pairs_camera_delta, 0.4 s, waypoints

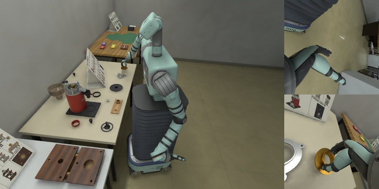R -213 -326 1773, -5 78 62, -74 -45 50, 42, tips 13 10 105, 17 65 105, 3 65 105. L 287 450 1041, 96 17 -24, -18 -32 -93, 81, tips 13 10 103, 18 -89 104, 3 -90 105. Base. Camera 1633, 5 -78 -62

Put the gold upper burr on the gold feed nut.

R: position x=-56 y=+39 z=-134 rotation rx=-0.5 ry=-0.4 rz=-0.3 grip=-15 thumb thumb_x=+2 thumb_y=+27 thumb_z=-6 index index_x=-1 index_y=-19 index_z=-4 middle middle_x=+1 middle_y=-10 middle_z=-2 | L: position x=+0 y=+0 z=+0
